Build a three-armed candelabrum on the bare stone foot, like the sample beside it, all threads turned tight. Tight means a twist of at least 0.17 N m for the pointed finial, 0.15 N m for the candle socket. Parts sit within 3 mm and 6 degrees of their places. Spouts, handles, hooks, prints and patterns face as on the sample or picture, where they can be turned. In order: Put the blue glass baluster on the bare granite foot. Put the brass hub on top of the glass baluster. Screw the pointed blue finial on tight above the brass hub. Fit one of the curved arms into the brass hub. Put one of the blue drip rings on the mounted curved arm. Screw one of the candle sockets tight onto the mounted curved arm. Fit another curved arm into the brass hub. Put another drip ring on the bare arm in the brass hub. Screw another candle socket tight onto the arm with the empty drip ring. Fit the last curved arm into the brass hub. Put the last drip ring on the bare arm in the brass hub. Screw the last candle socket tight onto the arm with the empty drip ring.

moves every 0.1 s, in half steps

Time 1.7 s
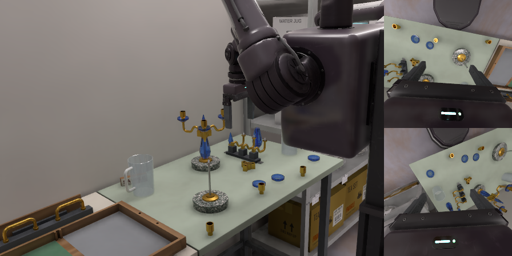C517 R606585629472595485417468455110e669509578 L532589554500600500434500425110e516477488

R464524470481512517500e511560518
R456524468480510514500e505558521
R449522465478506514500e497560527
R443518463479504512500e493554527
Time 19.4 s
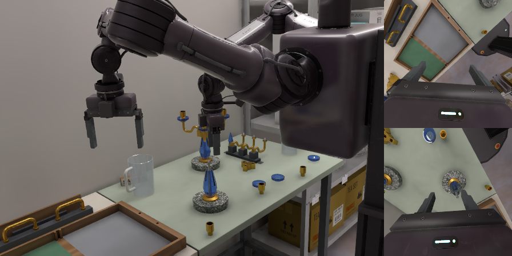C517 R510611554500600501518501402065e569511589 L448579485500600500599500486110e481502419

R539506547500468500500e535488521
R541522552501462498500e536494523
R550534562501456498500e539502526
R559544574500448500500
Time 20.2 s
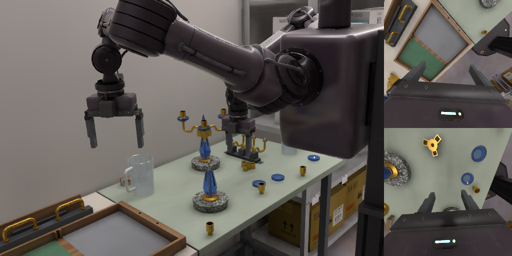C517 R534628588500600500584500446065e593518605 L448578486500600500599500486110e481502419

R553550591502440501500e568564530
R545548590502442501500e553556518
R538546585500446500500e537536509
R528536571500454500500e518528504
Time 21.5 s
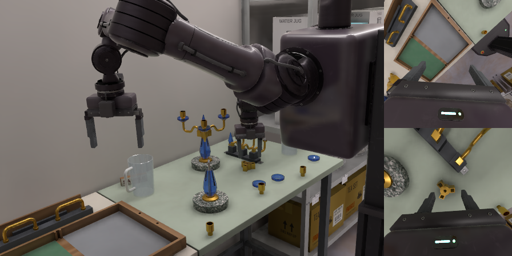C517 R546643615500600500600500503065e609533610 L448578486500600500599500486110e481502419

R501500496
R499500496
hold
hold
hold
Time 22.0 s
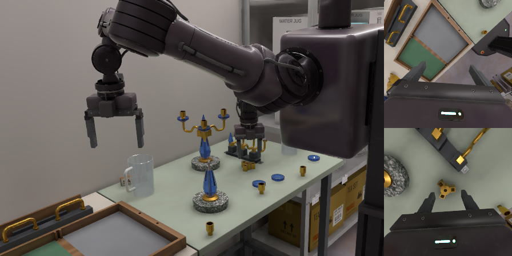C517 R546643615500600500600500503065e608533610 L448578485500600500599500486110e481502419

R503512499
R502528501
R502536501
R503538499
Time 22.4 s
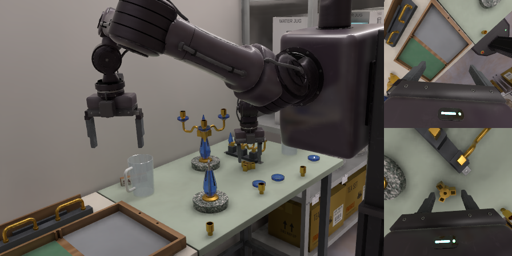C517 R546649615500600500600500503065e607536610 L448578485500600500599500486110e481502419

R501530498
R502520501
R503510499
hold
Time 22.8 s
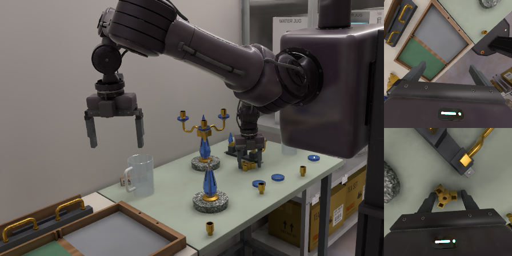C517 R546654615500600500600500503065e605539610 L448578486500600500599500486110e481502419

hold
R501498498500500500474
hold
hold
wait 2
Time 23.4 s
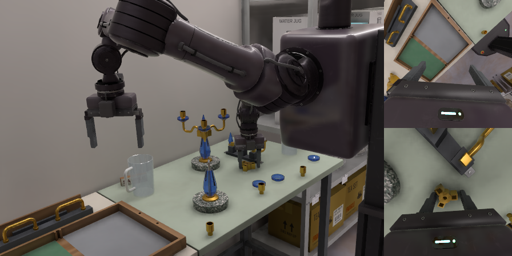C517 R546654615500600500600500503052e605539610 L448578486500600500599500486110e481502419

hold
R502498501500500500493
hold
R503496499
R501482496500500500504
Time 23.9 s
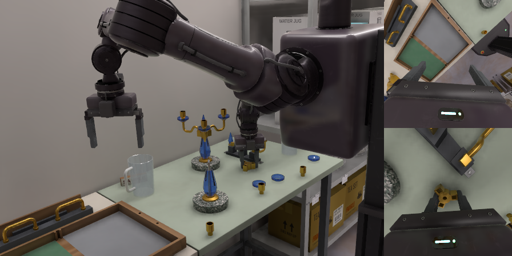C517 R546654615500600500600500503043e605539610 L448578486500600500599500486110e481502419

R500464494
R494454475501494503500
R490450450500490500500
R478444429500486500500e484472497
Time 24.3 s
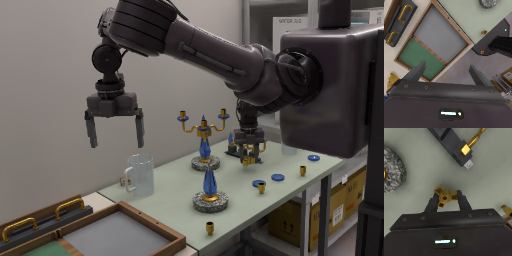C517 R544645609500600500600500507043e607535610 L448578486500600500599500486110e481502419

R470440415500482500500e470470494 Le499494508
R465440412500480500500e460474493
R459440412500482500500e449472489
R458442415500482500500
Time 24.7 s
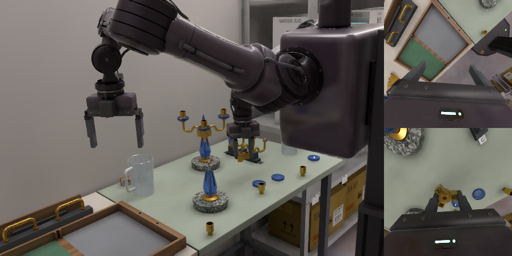C517 R536632590500600501598500521043e599528608 L448579485500600500599500486110e481502419

R452438420500480500500
R448440418498480499500
R445444420498482499500
R443444421500482500500e428464462
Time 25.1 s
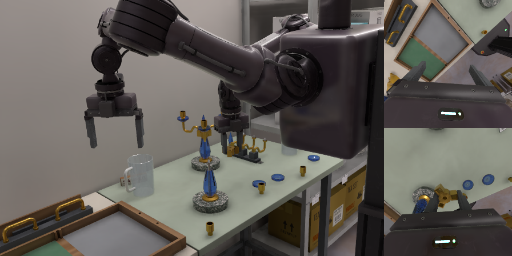C517 R526621574500600500594499534043e585523603 L448579485500600500599500486110e481502419

R443446421499480502500e427448449
R447456422499482502500e432460447
R452468426500484500500e439482451
R460482437500486500500e447496458
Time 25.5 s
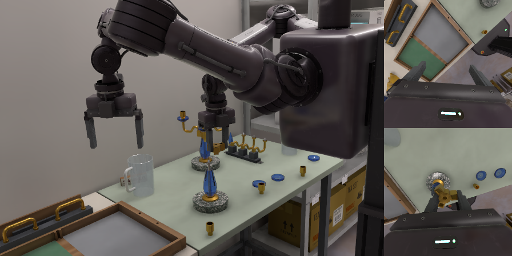C517 R513611557501600500588499547043e570514592 L448579485500600500599500486110e481502419

R470496452499488502500e459502467
R483508471499492502500e472506477
R493512485500494500500
R498508493
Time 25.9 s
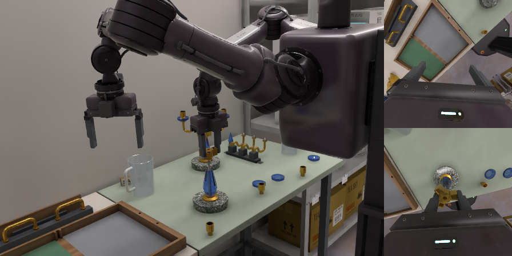C517 R507611547501600501584499554043e563515586 L448579485500600500599500486110e481502419

hold
R504496501499500502500
hold
hold
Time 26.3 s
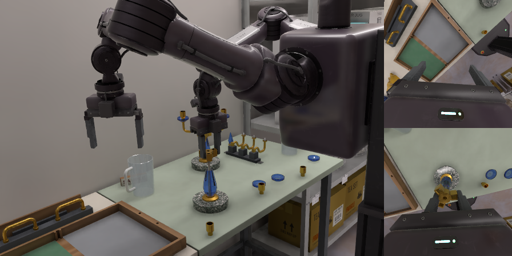C517 R507612547500600500584500555043e563515586 L448579485500600500599500486110e481502419

hold
R503498499
R503500499
R504504499
R504506501
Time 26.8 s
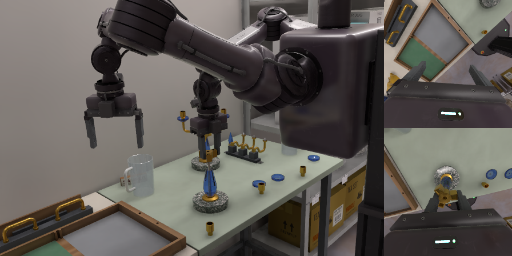C517 R507613547500600500584500554043e563516586 L448579485500600500599500486110e481502419

R504506501
R504506501
R504508499
R503508499
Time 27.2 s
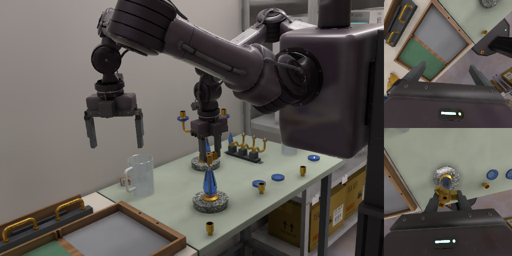C517 R507615547500600500584500554043e563517587 L448579485500600500599500486110e481502419

R503508499
R502508501
R504508501
R504508499
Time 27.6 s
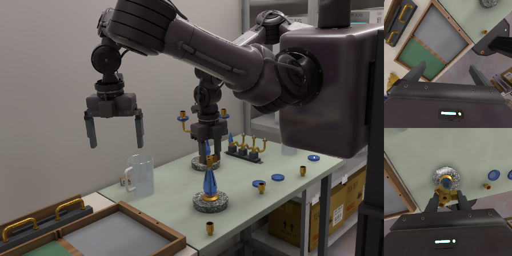C517 R507618547500600500584500554043e562519587 L448579485500600500599500486110e481502419

R503506499
R503506499
R504508499
R504508499
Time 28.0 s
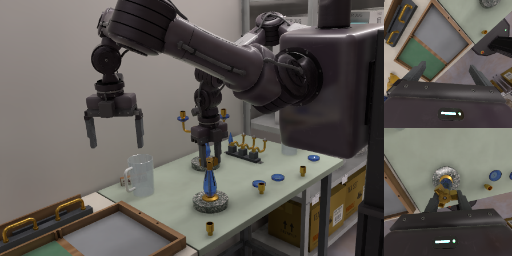C517 R507620547500600501584500554043e562520586 L448579485500600500599500486110e481502419

R503506499
R503506499
R504508499
R504508499
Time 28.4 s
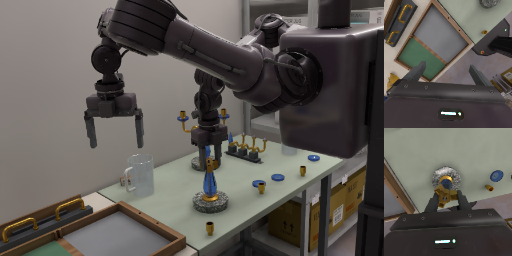C517 R507622547500600501584500554043e561521586 L448579485500600500599500486110e481502419

R503506499
R503496499
hold
hold
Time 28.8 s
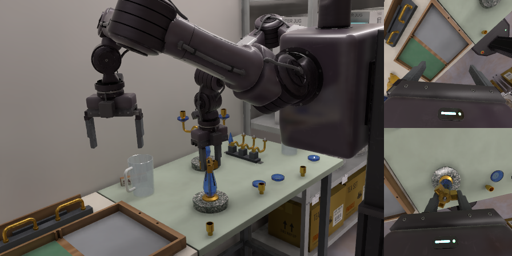C517 R507622547500600500584500554043e561521586 L448579485500600500599500486110e481502419

hold
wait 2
R504498499500500500516
hold
hold
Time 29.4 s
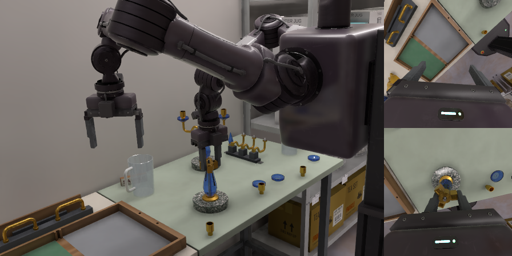C517 R507622547500600501584499554043e561521586 L448579485500600500599500486110e481502419

hold
hold
hold
R501494503
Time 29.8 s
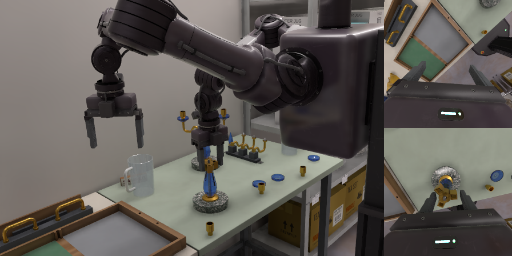C517 R507622547500600500584499555059e561521586 L448579485500600500599500486110e481502419

R502478501
R502462501
R504450501
R508452507500504500500
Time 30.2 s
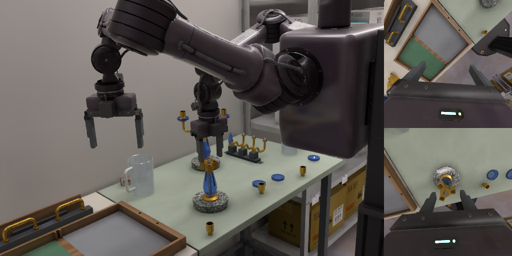C517 R507613547500600501584500554059e563518587 L448579485500600500599500486110e481502419

R516466522500514500500
R525484543500524500500
R538498566498536499500
R548508582497546501500
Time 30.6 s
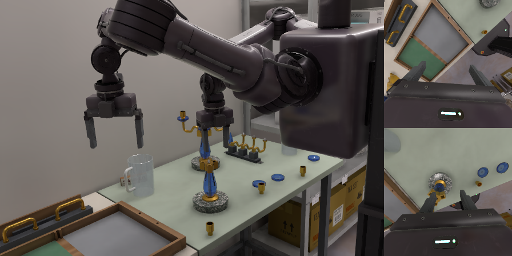C517 R512611556500600500592500538059e571516593 L448579485500600500599500486110e481502419

R549516585499548502500e563512543
R546520575500544500500
R538518562500536500500
R530516548501528498500
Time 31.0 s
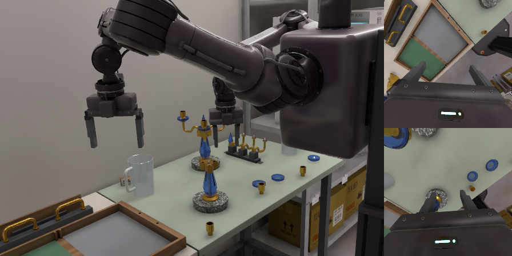C517 R522615575500600499600500503059e585519602 L448578485500600500599500486110e481502419

R522512535501520498500
R514508522500512500500
R507502509
R506498502502502501500
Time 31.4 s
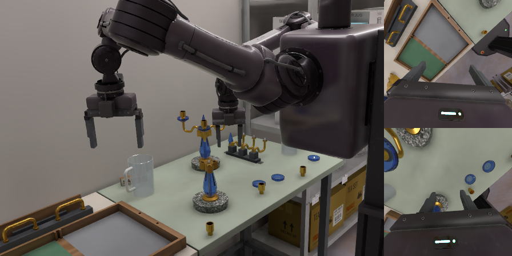C517 R524617579500600499600500495059e589521604 L448579485500600500599500486110e481502419

hold
hold
hold
R502500501
R501500503
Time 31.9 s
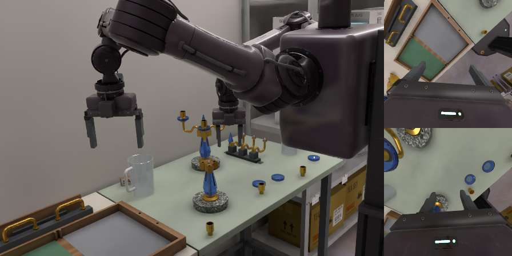C517 R524617578500600500600500495059e589521604 L448579485500600500599500486110e481502419

hold
hold
hold
B501497507
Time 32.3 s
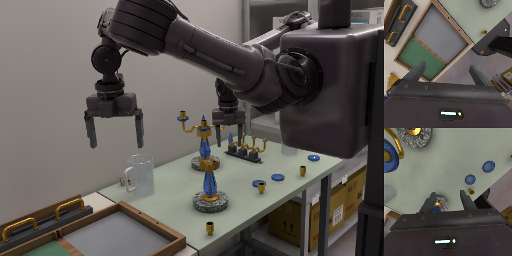C517 R524617579500600500600500495059e589521604 L448579485500600500599500487110e481502419

B502490521
B503481539
B505474552
B506471558
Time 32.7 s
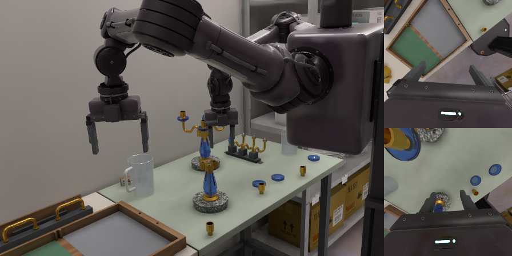C517 R516617577500600500600500508059e579521610 L453578475500600500600500500110e492502415

B506472557
B505476548
B504483535
B502492517
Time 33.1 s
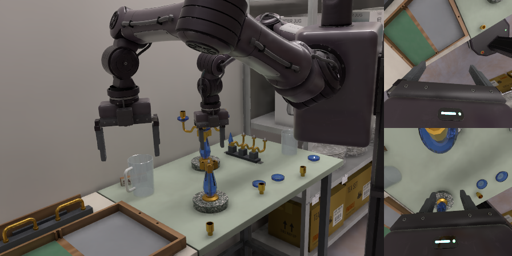C517 R509617576500600500598500521059e565521616 L460578466500600500599500513110e508502410

hold
hold
hold
hold
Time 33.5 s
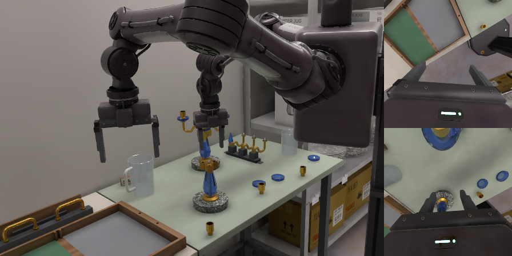C517 R509617575500600500598500521059e564521617 L460579465500600500599500513110e509502410

hold
R521498512500508500500
R542498519499518502500
R565496530499530504500
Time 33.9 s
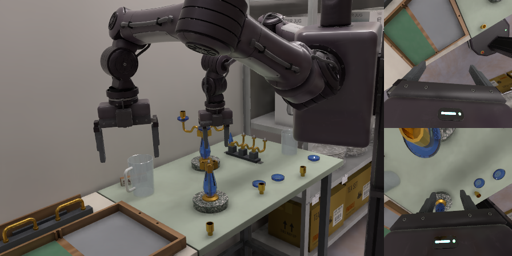C517 R514617578499600500599501511059e569522619 L460579465500600500599500513110e509502410

R581496541501538503500
R583496545501538503500
R577498547499536502500
R573500560499538502500e600512527
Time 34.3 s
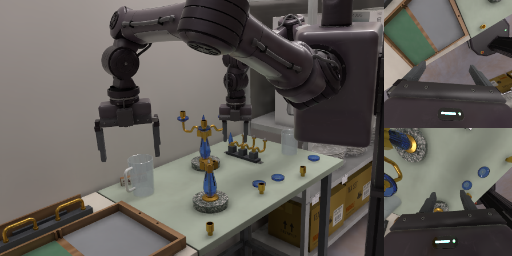C517 R532616589497600500598503482059e588524628 L460578465500600500599500513110e509502410

R573500574499544502500e612516521
R573498588498548503500e626526511
R568498600498550503500
R553500607498550503500
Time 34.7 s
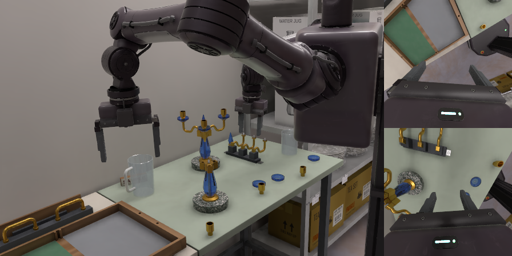C517 R547616609494600500585505447059e616530631 L460578466500600500599500513110e509502410

R534500613498550503500
R518498612498548503500
R504498604499544502500
R497498585501538503500
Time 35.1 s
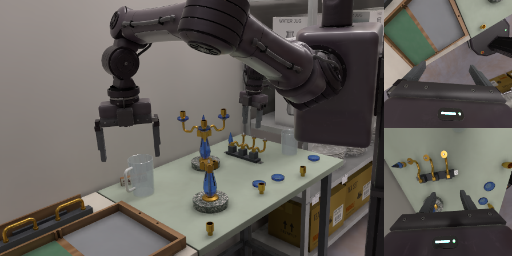C517 R550616631492600500563505423059e628535629 L460578466500600500599500513110e509502410

R493500570501530503500
R487508569498530503500
R482518572498534503500e461488507
R473530586498540503500e449486511
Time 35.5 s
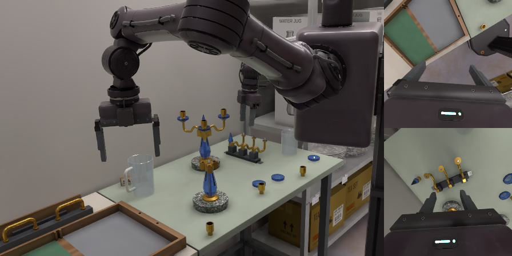C517 R546619650490599501538504408059e624533630 L460578466500600500599500513110e509502410

R466536600497546505500e432490511
R466538600497548505500e421500509
R464534592497544505500e415502505
R469532573497538505500e422510500
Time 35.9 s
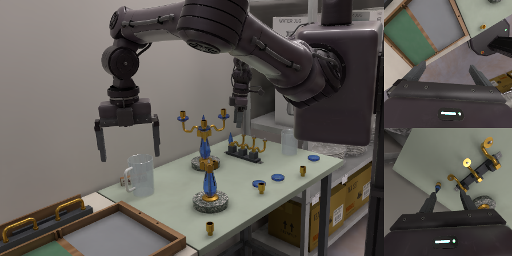C517 R538628672487599501504501400059e608532632 L460578466500600500599500513110e509502410

R475526558498530503500
R483518539499520502500
R487510523501512503500
R494506508502506501500
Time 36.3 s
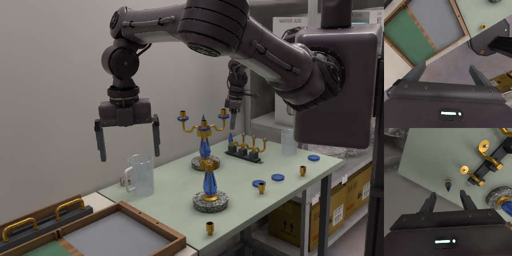C517 R535632680486599501490500401059e597536631 L460578466500600500599500513110e509503410

hold
R502498497500500500500
hold
hold
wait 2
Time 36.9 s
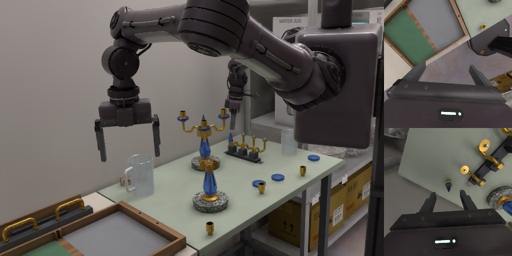C517 R535632680486599501489500401059e596536631 L460578466500600500599500513110e509503410

R501496496
hold
hold
R502498497
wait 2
